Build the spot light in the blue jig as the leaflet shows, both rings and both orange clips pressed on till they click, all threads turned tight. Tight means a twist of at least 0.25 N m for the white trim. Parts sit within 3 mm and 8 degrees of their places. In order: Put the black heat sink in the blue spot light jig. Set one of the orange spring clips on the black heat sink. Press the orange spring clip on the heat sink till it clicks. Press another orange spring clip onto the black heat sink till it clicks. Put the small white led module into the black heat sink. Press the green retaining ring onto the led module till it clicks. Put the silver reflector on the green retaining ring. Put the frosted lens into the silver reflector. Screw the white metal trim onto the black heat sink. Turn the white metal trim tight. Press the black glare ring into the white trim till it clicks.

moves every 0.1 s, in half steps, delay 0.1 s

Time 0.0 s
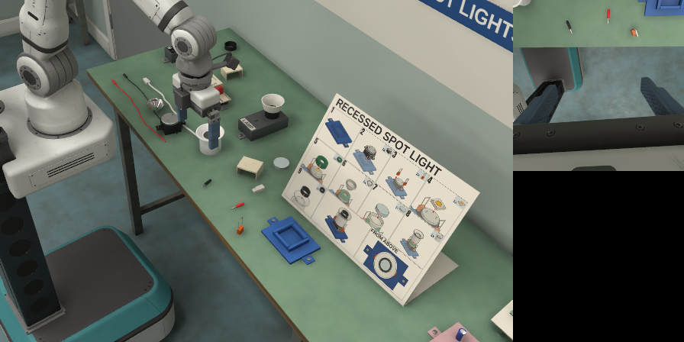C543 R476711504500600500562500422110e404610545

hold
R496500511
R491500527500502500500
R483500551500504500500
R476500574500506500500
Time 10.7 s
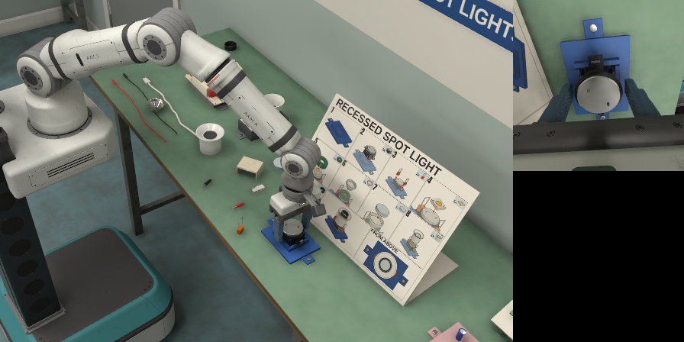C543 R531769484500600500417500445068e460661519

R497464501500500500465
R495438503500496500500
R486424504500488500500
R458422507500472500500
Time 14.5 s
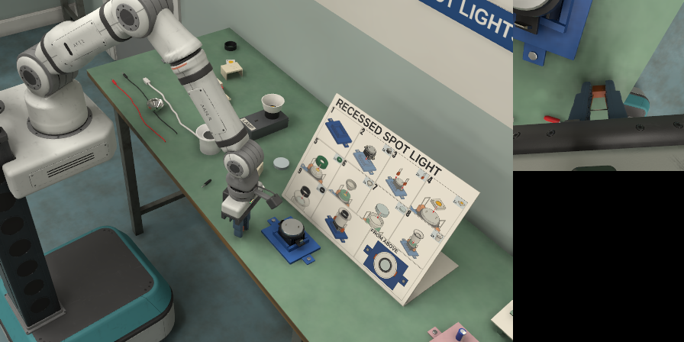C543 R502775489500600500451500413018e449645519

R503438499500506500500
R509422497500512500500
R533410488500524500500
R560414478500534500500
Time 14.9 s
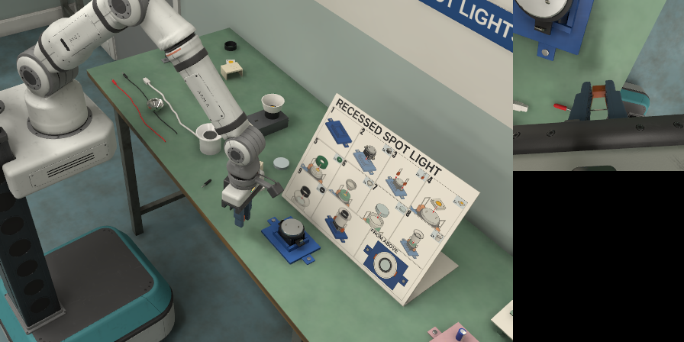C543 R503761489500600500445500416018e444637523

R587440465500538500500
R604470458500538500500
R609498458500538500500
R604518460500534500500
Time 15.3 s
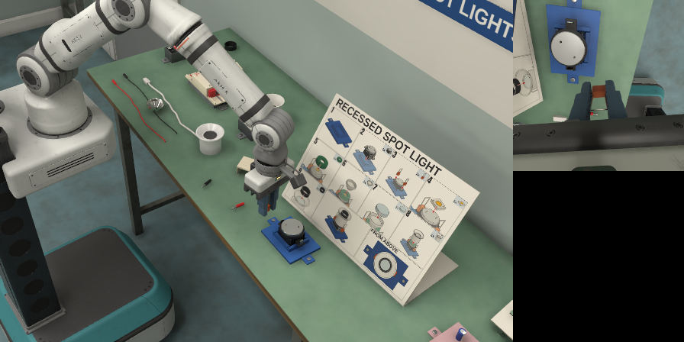C543 R519750482500600500427500432018e449643521

R580542469498520499500
R550558481499508497500
R524554491
R509538497
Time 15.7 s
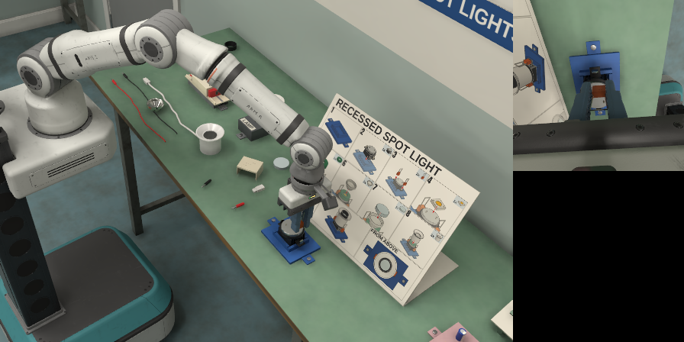C543 R536758476499600500417500445018e460662516

R503520499500500500500
hold
hold
hold
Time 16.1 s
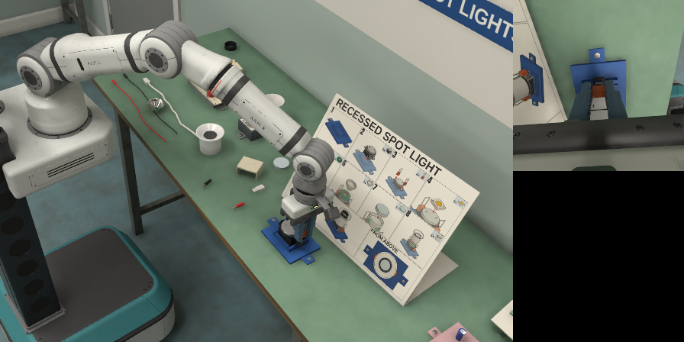C543 R537763475500600500417500445018e462666516

hold
R500510500
R500520500
R500524500
R499522502
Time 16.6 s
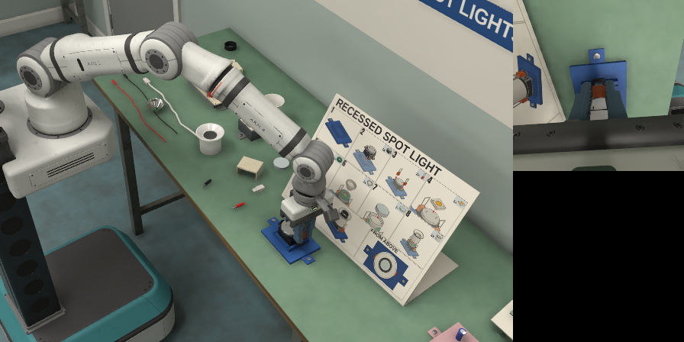C543 R537765475500600500417500445018e462667515

R497522503
R496524505
R499526504
R498536506
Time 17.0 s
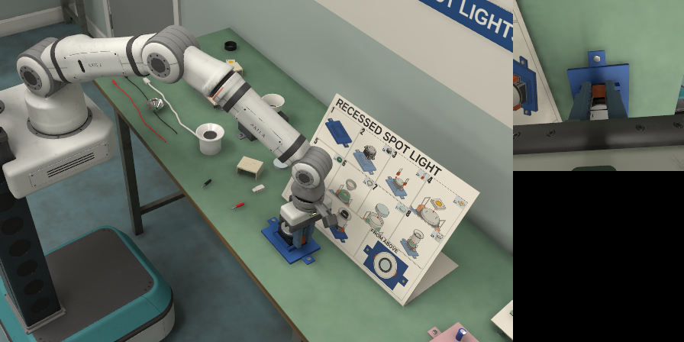C543 R537769476501600499417500445018e463669515

R498544506
R497552510
R497554510
R497548510
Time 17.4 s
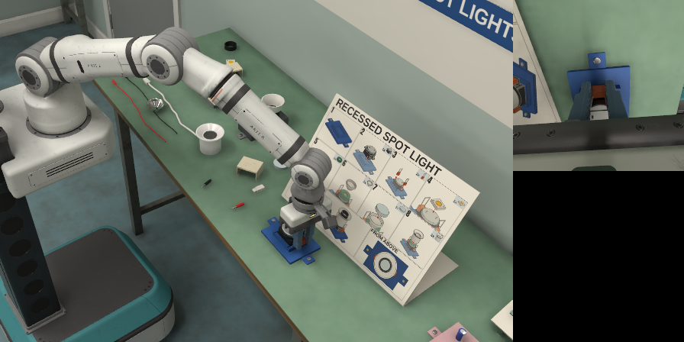C543 R537770475501600499417501445018e463670515

R498538508
R498526506
R499514504
R499500504
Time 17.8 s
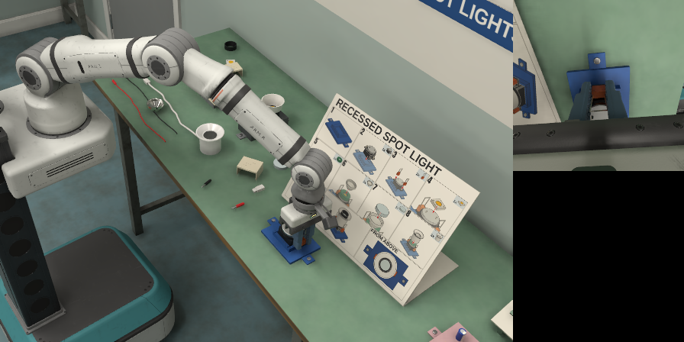C543 R537770475500600500417500445018e463670515

R499492502
R499486502
hold
hold
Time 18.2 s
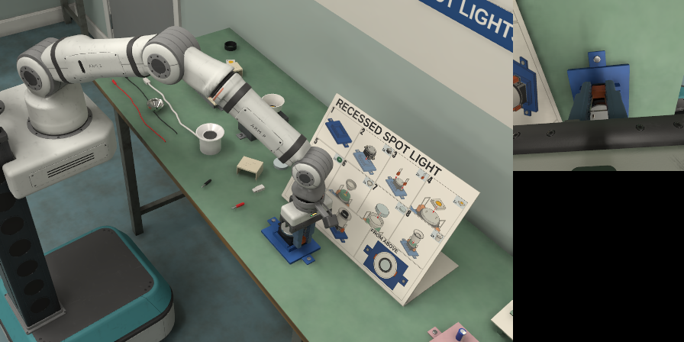C543 R537768476500600500417500445018e463668515

hold
R500490500
R500480500
R498474499
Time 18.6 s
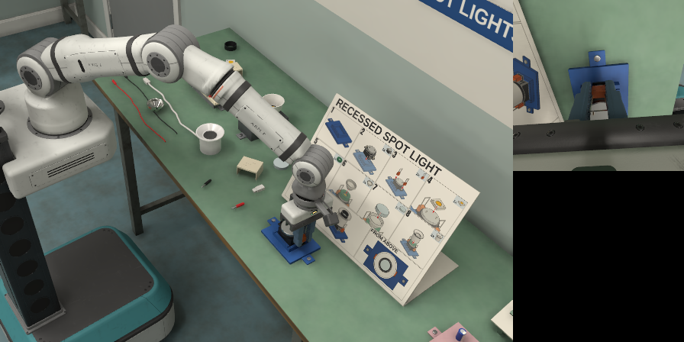C543 R537766475500600500417500445018e462668515

R498478499
R500488500
hold
hold
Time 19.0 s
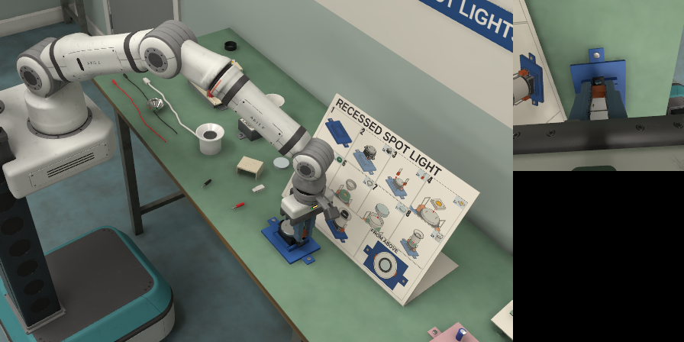C543 R537763475500600500417500445018e462666516

hold
R500508500
R500518500
R500522500
R500520500
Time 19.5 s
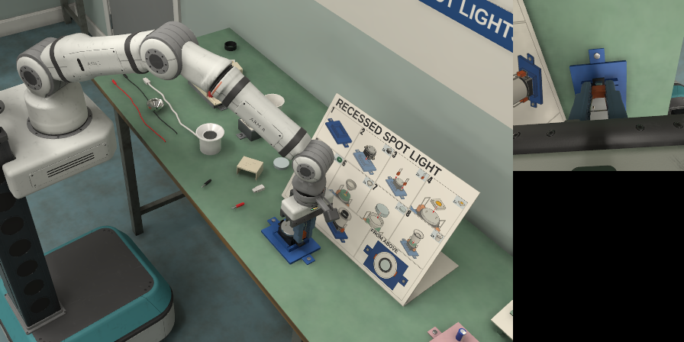C543 R537765475500600500417500445018e462667515

R500518500
R500516500500500500510
R500510500500500500509
hold
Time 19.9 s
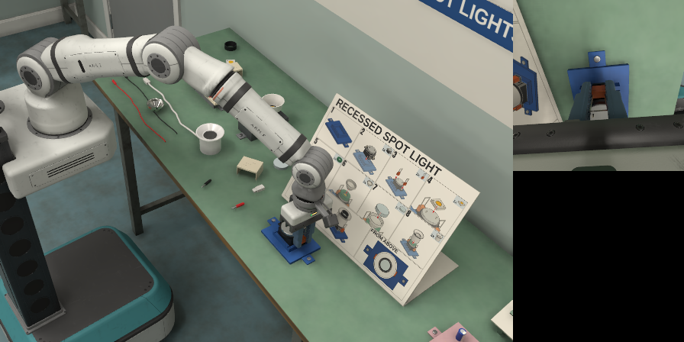C543 R537769475500600500417500445018e463669515

hold
R500496500
R500482500
R500468500
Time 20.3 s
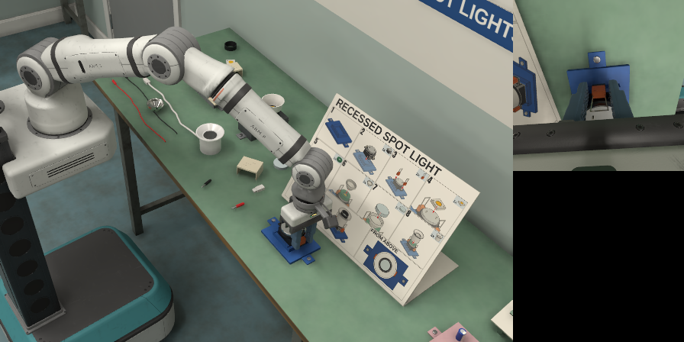C543 R537769476500600500417500445027e463669515

R500456500
R498452499
R500454500
R497464501
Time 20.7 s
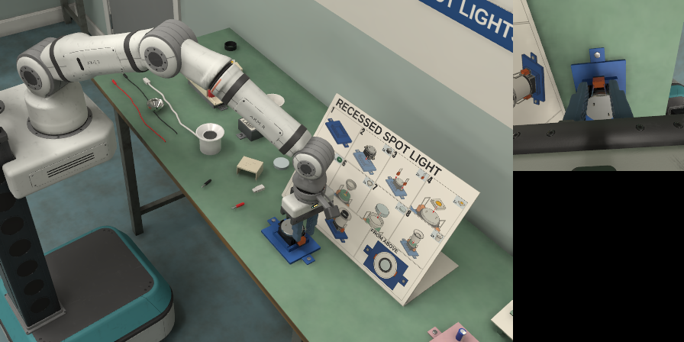C543 R537761475500600500417500445027e461665516

R500480500
hold
hold
R500502500500502500480
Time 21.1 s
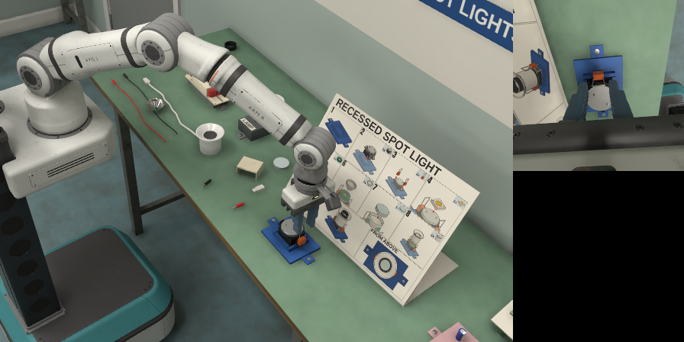C543 R537756475500600500417500445027e460662516

hold
R499500502500500500500
hold
hold
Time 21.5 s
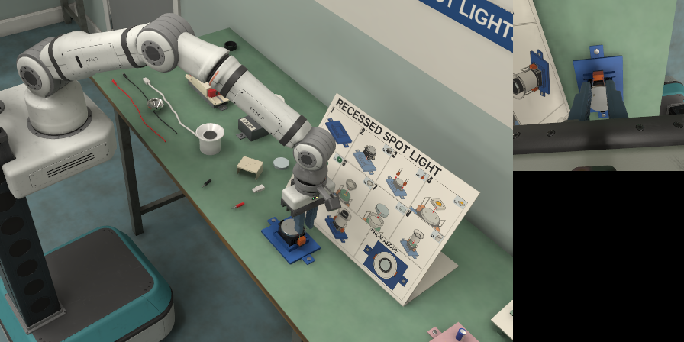C543 R537756476500600500416500445010e460662517

hold
hold
R501508498
R501520498
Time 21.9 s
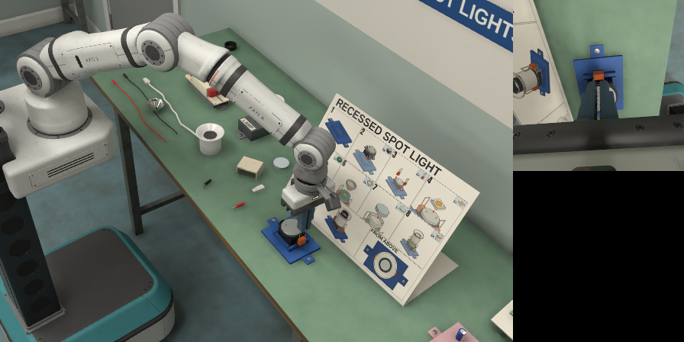C543 R537756476500600500416500445004e460662517

R503528499
R502532501
R501542503
R501552504
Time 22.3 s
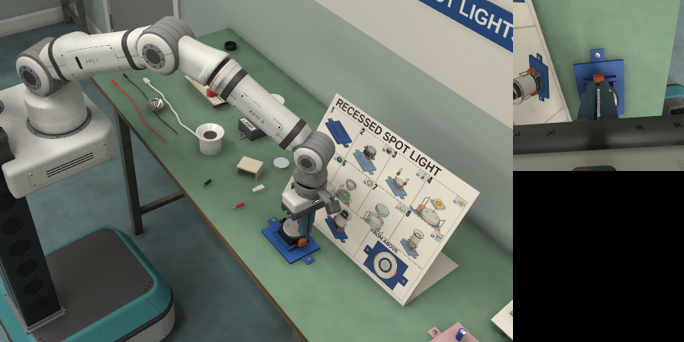C543 R537758475501600499416501445004e461664516

R503502499500500500500
hold
hold
hold
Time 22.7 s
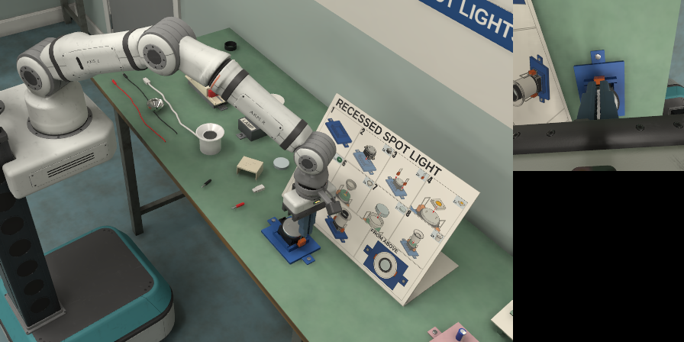C543 R538758474501600499416500445004e461664516

hold
R496496505502500501500
R493490508503500503523
R496492507
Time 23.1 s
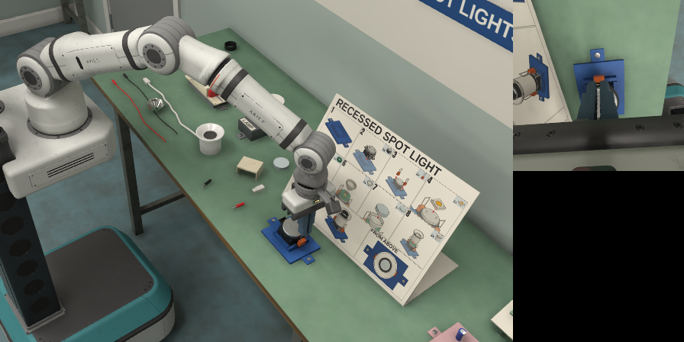C543 R537758475500600500416500445004e461663516

hold
hold
hold
R498498499
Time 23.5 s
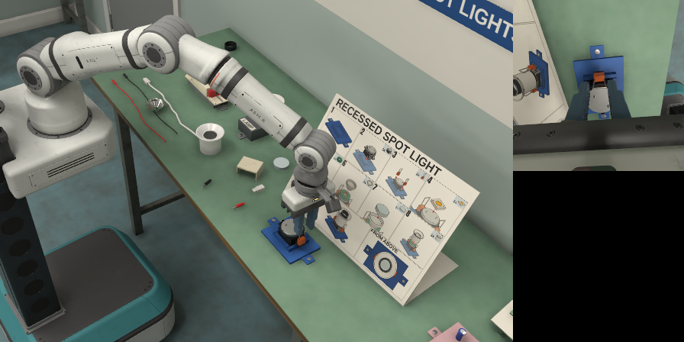C543 R537757476500600500416500445027e461663516

R500502500
R500514500
R500530500
R500540500
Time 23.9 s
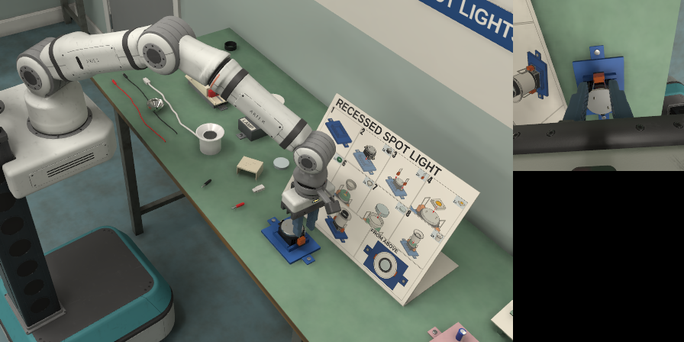C543 R537760476500600500416500445027e461665516

R500542500
R500538500
R500532500
R500520500
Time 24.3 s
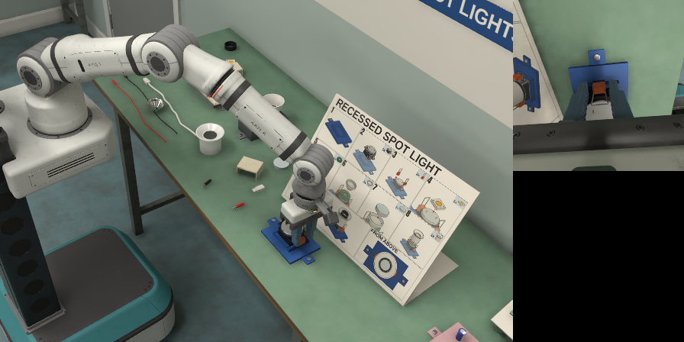C543 R537768476500600500416500445027e463669515

hold
hold
R500498500500500500473
hold
hold
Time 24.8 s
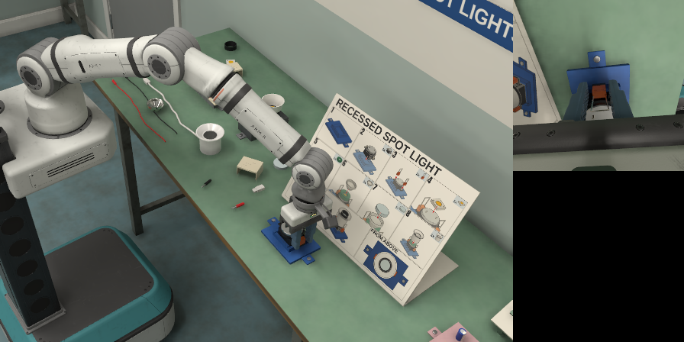C543 R537769476500600500416500445027e463669515

hold
hold
hold
hold
R500494500
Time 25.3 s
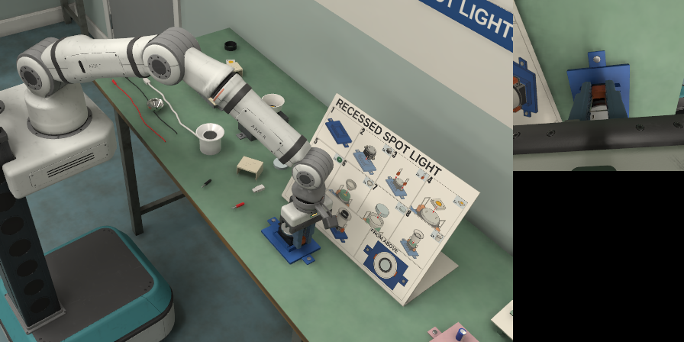C543 R537769476500600500416500445018e463669515

R500488500
hold
hold
R500500500
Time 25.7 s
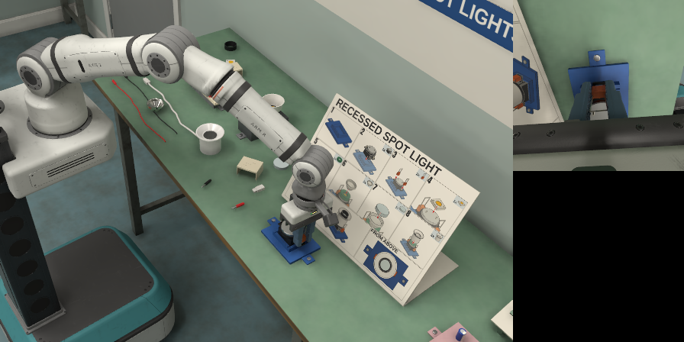C543 R537768476500600500416500445018e463668515

hold
R500496500
R500490500
R500482500
R498478499
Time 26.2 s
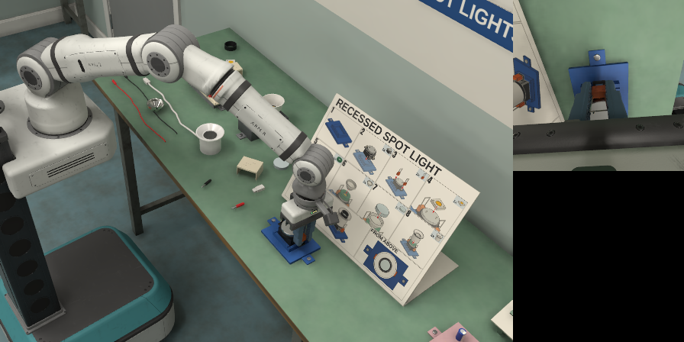C543 R537766476500600500416500445018e462667515

R500478500
R500486500
hold
hold
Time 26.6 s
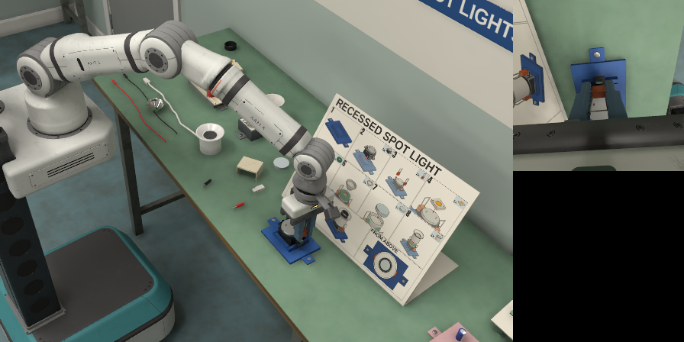C543 R537763476500600500416500445018e462666516

R500510500
R500520500500502500500
R500522500
R500518500
R499518502
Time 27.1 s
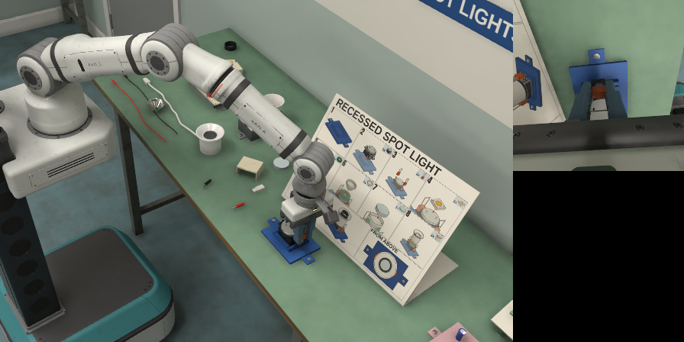C543 R537766476500600500416500446018e462668515

R500516500500500500510
R500510500500500500509
hold
hold
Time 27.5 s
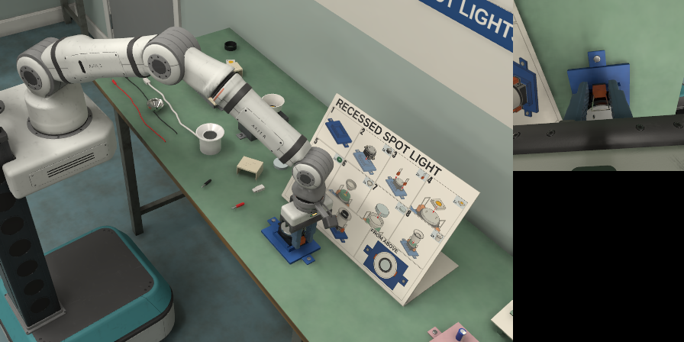C543 R537769476500600500416500446028e463669515

R500496500
R500484500
R498468499
R498456499
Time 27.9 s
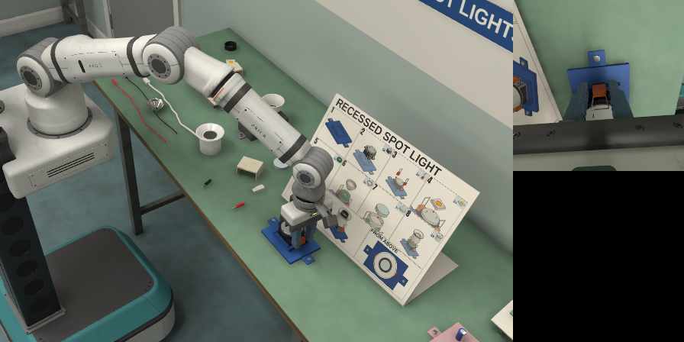C543 R537767476500600500416500446027e462667515

R498452499
R500456500
R500464500
R501480498
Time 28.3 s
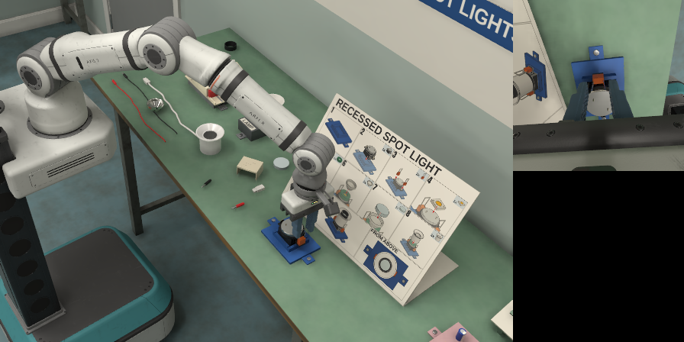C543 R537759476500600500416500446027e461664516

hold
R500500500
R500500500500500500480
hold
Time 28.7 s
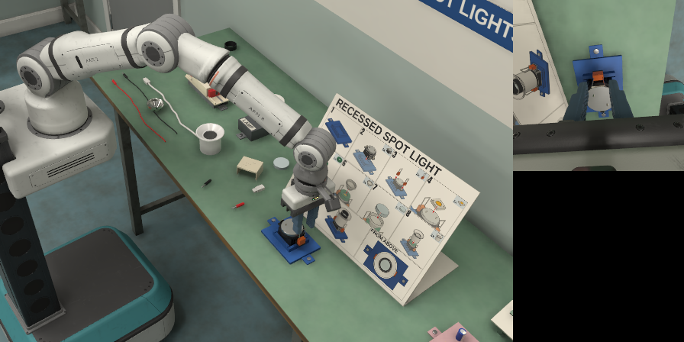C543 R537756475500600500416500446027e460663516

hold
hold
hold
hold
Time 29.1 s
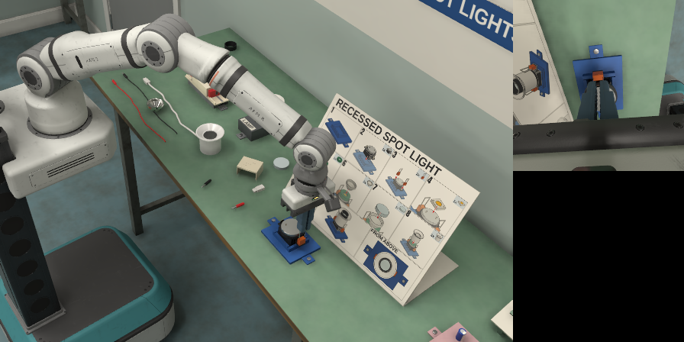C543 R537756475500600500416500446004e460663516

R500502500
R500508500
R500514500
R502520501
R502526501
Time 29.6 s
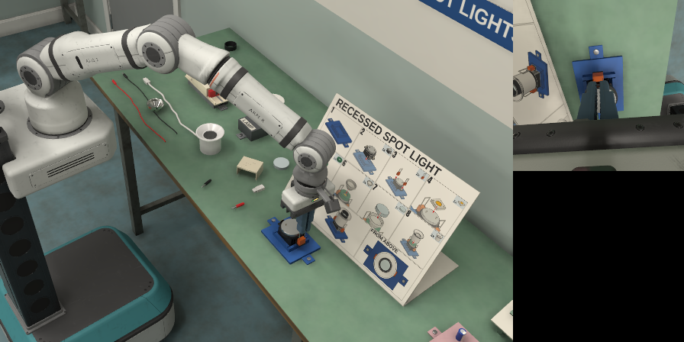C543 R537757475500600500416500446004e461663516

R502534501
R504530499
R503526499
R499532502
